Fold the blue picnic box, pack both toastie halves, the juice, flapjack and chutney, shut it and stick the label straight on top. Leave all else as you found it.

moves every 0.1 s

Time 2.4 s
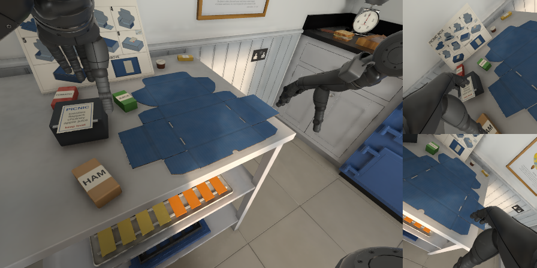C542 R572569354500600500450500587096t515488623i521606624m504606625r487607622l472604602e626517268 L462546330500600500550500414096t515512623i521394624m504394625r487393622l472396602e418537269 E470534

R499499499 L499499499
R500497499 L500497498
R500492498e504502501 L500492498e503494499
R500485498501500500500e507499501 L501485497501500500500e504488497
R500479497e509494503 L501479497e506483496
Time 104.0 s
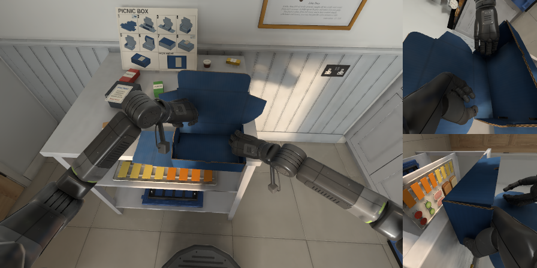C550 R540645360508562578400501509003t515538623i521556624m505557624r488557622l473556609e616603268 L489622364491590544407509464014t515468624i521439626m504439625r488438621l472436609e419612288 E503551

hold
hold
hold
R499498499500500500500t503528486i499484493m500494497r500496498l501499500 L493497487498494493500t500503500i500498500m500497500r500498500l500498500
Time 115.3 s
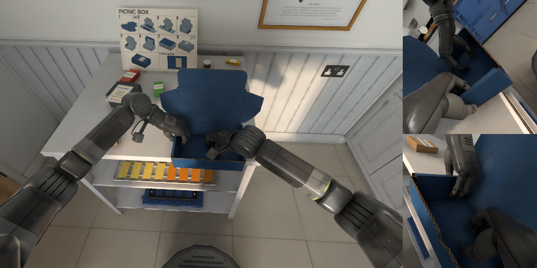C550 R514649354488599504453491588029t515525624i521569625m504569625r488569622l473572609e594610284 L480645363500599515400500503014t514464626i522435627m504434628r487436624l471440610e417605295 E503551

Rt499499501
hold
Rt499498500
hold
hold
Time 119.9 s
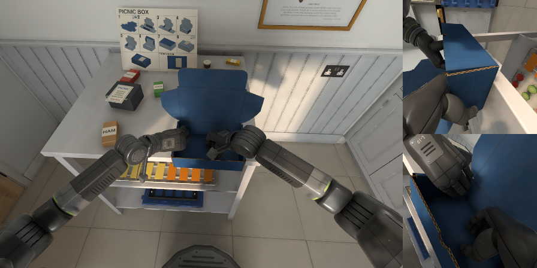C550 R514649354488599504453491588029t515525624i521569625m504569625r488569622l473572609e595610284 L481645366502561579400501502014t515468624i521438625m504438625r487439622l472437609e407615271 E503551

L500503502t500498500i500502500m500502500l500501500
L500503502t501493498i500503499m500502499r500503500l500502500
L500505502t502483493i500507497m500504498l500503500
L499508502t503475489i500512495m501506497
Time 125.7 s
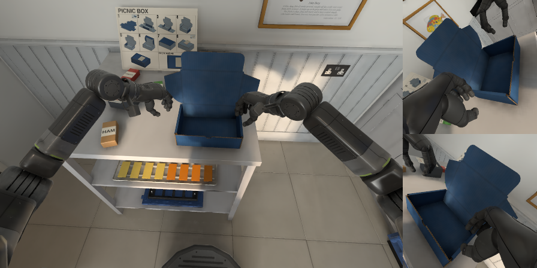C550 R538618367478597509462483591029t515525624i521569625m504569625r488569622l473572609e610595284 L468618375508598518422518440023t515472624i521434625m504434625r487433622l472431609e405599291 E503551

hold
L500498497
L500498496
hold
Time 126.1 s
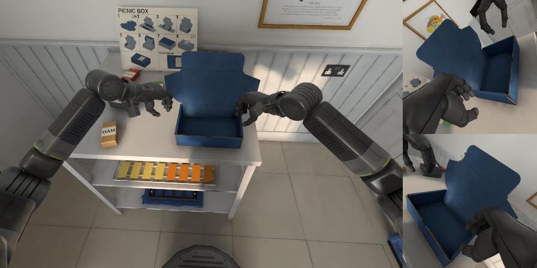C550 R538618367478597509462483591029t515525624i521569625m504569625r488569622l473572609e610595284 L468618375508598518422518440023t515472624i521434625m504434625r487433622l472431609e405599291 E503551

hold
hold
R517499485501502498500 L478502499500504503500t500504500i500496500m500497500r500497499l500497500
R534499471502504496500 L456505498501508505500t500509500i500491500m500491500r500492499l500491500
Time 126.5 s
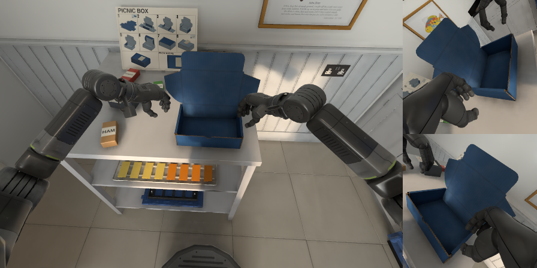C550 R542618363479597510463483591029t515525624i521569625m504569625r488569622l473572609e612595282 L463619374506598518420516443027t515474624i521432625m504432625r487431622l472430609e404599290 E503551

R544499461503506495500e539487458 L443506497502510507500t500514500i500486500m500486500r501488500l500487500
R544499460504506495500 L443506496502511507500t500517500i500484500m500483500r501486500l500484500
R544499461503505494500 L443506497502511507500t500518500i500483500m500483500r500484500l501487500
R545500462503505494500 L442507498502511507500t500517500i500484500m500484500r500483500l501489498
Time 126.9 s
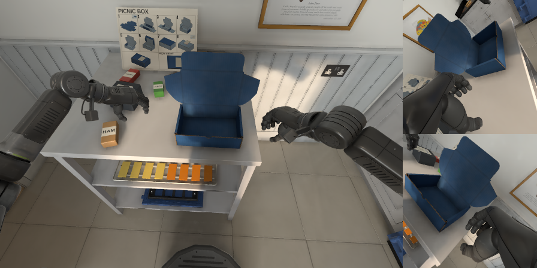C550 R560618349488598517469480593029t515525624i521569625m504569625r488569622l473572609e627589266 L441622374500598520411510455068t515495625i521411625m504411625r488412622l473410609e394594286 E503551

R544500463503506495500 L443507498502511507500
R542500465502506495500 L442507498502512507500i500495500l499494498
R527499477501503496500 L443507497502512507500l499496498
R511499490 L446506497502510507500
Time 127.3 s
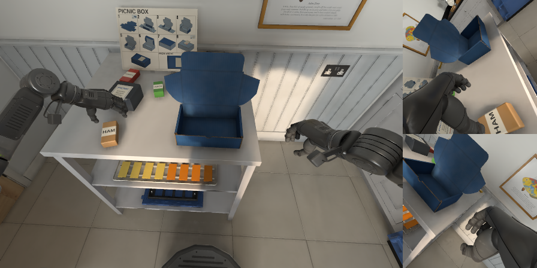C550 R574618338494598520474479594029t515525624i521569625m504569625r488569622l473572609e637576249 L418625373495597523405502470084t515503624i521404625m504404625r488404622l473405607e389590283 E503551

R501500498500500500500 L465504498502507504500
L485501500501503502500
hold
R501499500
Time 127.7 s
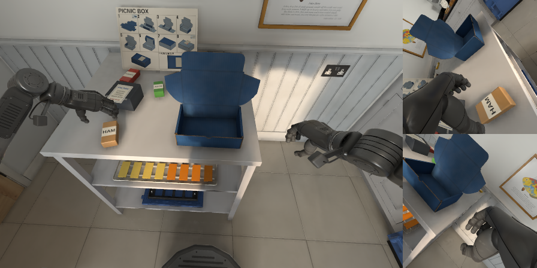C550 R574618338494598520474479594029t515525624i521569625m504569625r488569622l473572609e638575248 L412626373493597525403500474084t515503624i521404625m504404625r488404622l473406607e388588282 E503551

hold
hold
L499512499
L499525499
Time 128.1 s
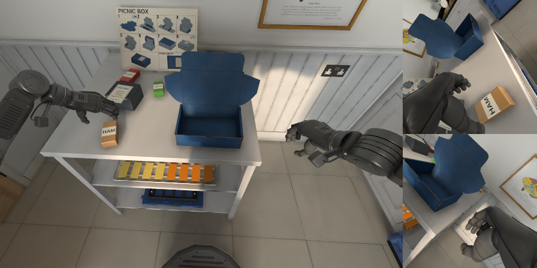C550 R574618338494598520474479594029t515525624i521569625m504569625r488569622l473572609e638575248 L411629373493597525403500474084t515503624i521404625m504404625r488403622l473406607e388588282 E503551

L500534499500501500500
L500533499
L500532499
L500531499500500500500
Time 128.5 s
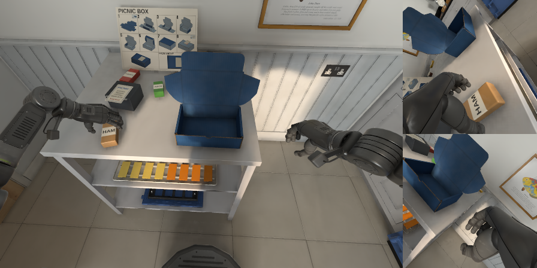C550 R574618338494598520474479594029t515525624i521569625m504569625r488569622l473572609e638575248 L411642372493597525403500475084t515503624i521404625m504404625r488403622l473406607e391593281 E503551

L500526499
L500518499
hold
L500502499
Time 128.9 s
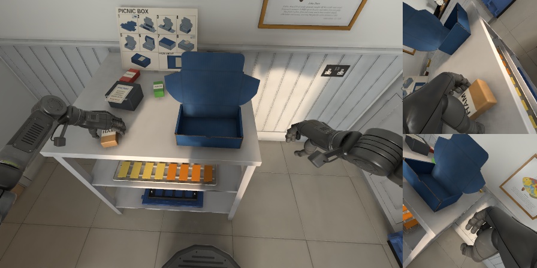C550 R574618338494598520474479594029t515525624i521569625m504569625r488569622l473572609e638575248 L411649372493597525403500475084t515503624i521404625m504404625r488403622l473406607e393596282 E503551

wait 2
Lt500495500i500507500m500505500r500504500l499506502
hold
Lt500495500i500507500m500505500r500505500l499506501
Lt500495500i500507500m500505500r500505500l499500499
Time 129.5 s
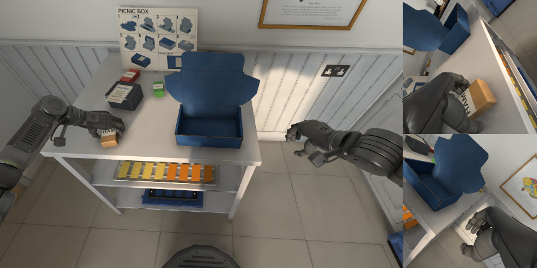C550 R574618338494598520474479594029t515525624i521569625m504569625r488569622l473572609e638575248 L411649372493597525403500475075t515498624i521410625m504408625r488407622l473415610e393596282 E503551

Lt500495500i500507500m500505500r500505500l499498499
Lt500495500i500506500m500505500r500505500l499497498
Lt500496500i500506500m500505500r500505500l499497498
Lt500496500i500506500m500505500r500505500l499497498
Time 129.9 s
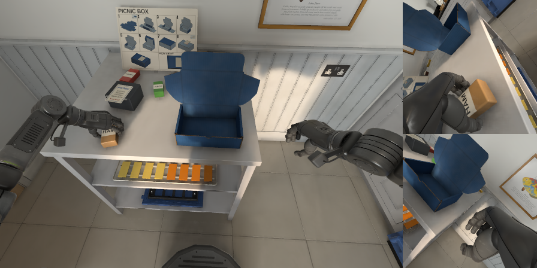C550 R574618338494598520474479594029t515525624i521569625m504569625r488569622l473572609e638575248 L411649372493597525403500475061t515492624i521418625m504415625r488414622l473418611e393596282 E503551

Lt500496500m500505500r500505500l499492498
Lt500495500i500505500m500505500r500505500
Lt500501500i500499500m500505500r500505500
Lt500501500i500499500m500505500r500505500
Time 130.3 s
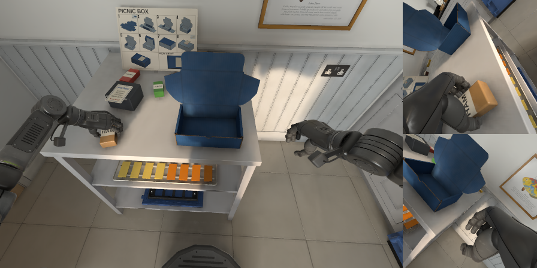C550 R574618338494598520474479594029t515525624i521569625m504569625r488569622l473572609e638575248 L411649372493597525403500475054t515490624i521422625m504420625r488420622l472411609e393596282 E503551

Lm500501500r500505500
Lt501491500i500504500r500505500
Lt501484499i500507500m500501500r500501500
Lt501480498i499509499m500504499r500503499
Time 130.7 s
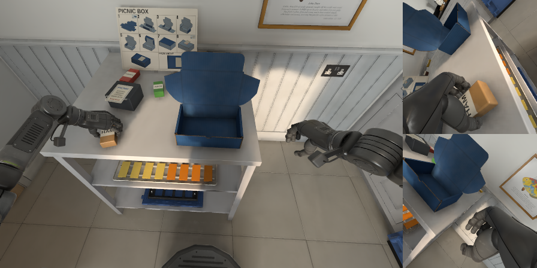C550 R574618338494598520474479594029t515525624i521569625m504569625r488569622l473572609e638575248 L411649372493597525403500475052t515489625i521422625m504422625r488423622l472410609e393596282 E503551

Lr500504499
Lt500482498i500511499m500506499r500504499
hold
L501499500
L501499501
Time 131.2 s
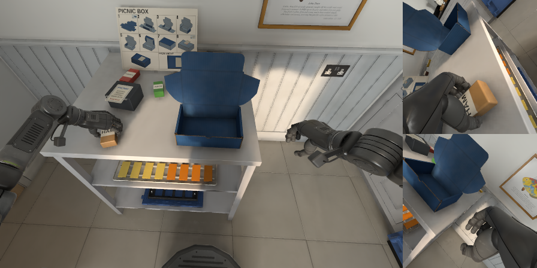C550 R574618338494598520474479594029t515525624i521569625m504569625r488569622l473572609e638575248 L411649372493597525403500475051t516489625i521423626m504423625r487423622l472410609e393596282 E503551

hold
hold
hold
L500490499
L500479499
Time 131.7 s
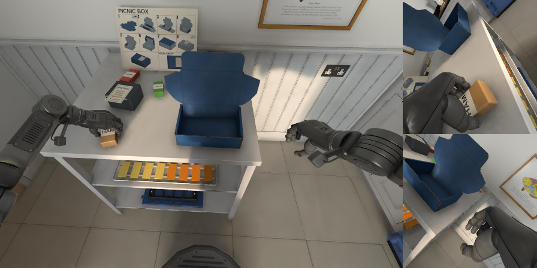C550 R574618338494598520474479594029t515525624i521569625m504569625r488569622l473572609e638575248 L411648373493597525403500475051t516489625i521423626m504423625r487423622l472410609e393596282 E503551

L500463500
R500499499 L500452500
L500445500
L504448499500501500500
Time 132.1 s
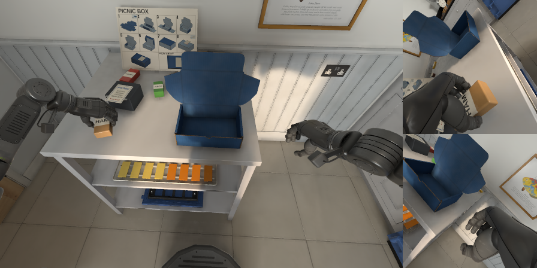C550 R574618338494598520474479594029t515525624i521569625m504569625r488569622l473572609e638575248 L411631373493597525403500475051t516489625i521423626m504423625r487423622l472410609e389590282 E503551

L523465501500503499500t499481497i499510498
L545482504500505499500
L560496505500506500500
L563497506500506500500
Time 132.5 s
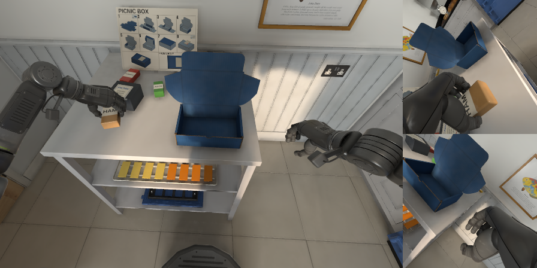C550 R574618338494598520474479594029t515525624i521569625m504569625r488569622l473572609e638575248 L426622374495597525402500480051t515489624i521423625m504423625r487423622l472410609e392590287 E503551

L563499505500506500500
L563498505500507500500e525504522
L564499505500507500500
L563498505501506500500
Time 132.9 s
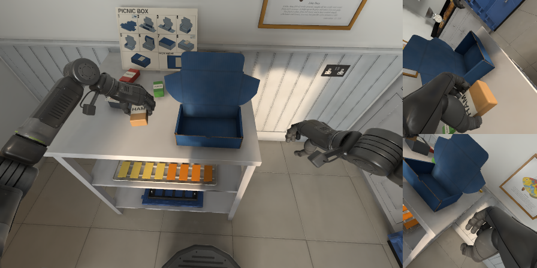C550 R574618338494598520474479594029t515525624i521569625m504569625r488569622l473572609e638575248 L451622377497597525401500489051t515489624i521423625m504423625r487423622l472410609e402592296 E503551

L563499504500506499500
L563499504500507499500
L563499505500507500500
L563498505501506500500
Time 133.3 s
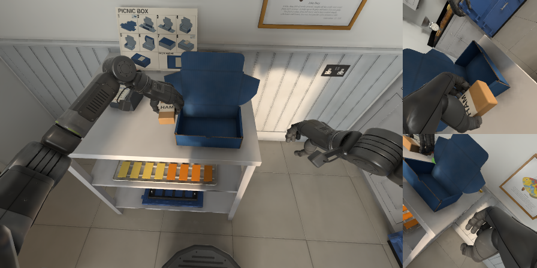C550 R574618338494598520474479594029t515525624i521569625m504569625r488569622l473572609e638575248 L476622379500597525400500498051t515489624i521423625m504423625r487423622l472410609e417593304 E503551

L563498505501506500500
L558498504501506500500
L539498502
L515498500t498482498
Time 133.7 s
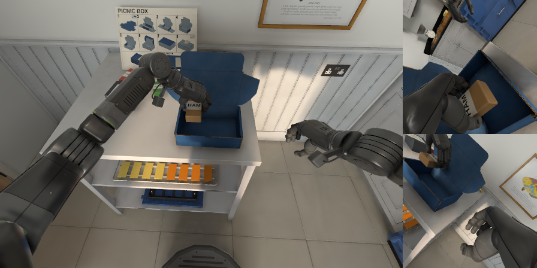C550 R574618338494598520474479594029t515525624i521569625m504569625r488569622l473572609e637575248 L498622381501597526400499506051t515488624i521423625m504423625r487423622l472410609e432591311 E503551

L500498499500500499500
hold
hold
L499515499
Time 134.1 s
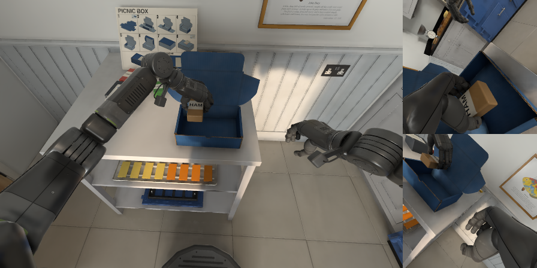C550 R574618338494598520474479594029t515525624i521569625m504569625r488569622l473572609e638575248 L498622381501597525400500506051t514489624i521423625m504423625r487423622l472410609e433591311 E503551

L499531499
L499542499
L498540499t501481498
L499537499
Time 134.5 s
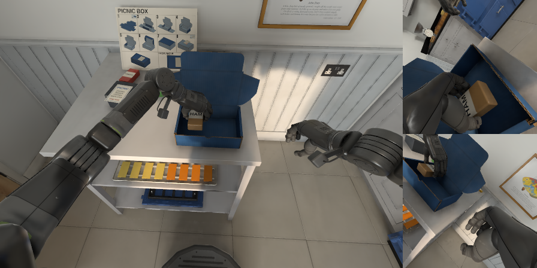C550 R574618338494598520474479594029t515525624i521569625m504569625r488569622l473572609e637575248 L498636382501597525400500506051t514489624i521423625m504423625r487423622l472410609e434596309 E503551

L499532499
L499524499
L499517499
L499507499
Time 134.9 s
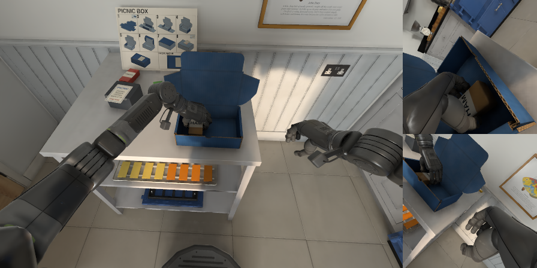C550 R574618338494598520474479594029t515525624i521569625m504569625r488569622l473572609e637575248 L498646381501597525400500506051t514489624i521423625m504423625r487423622l472410609e436599307 E503551

hold
L499499499
hold
hold
Lt500490499i500505499m500502499r500501500
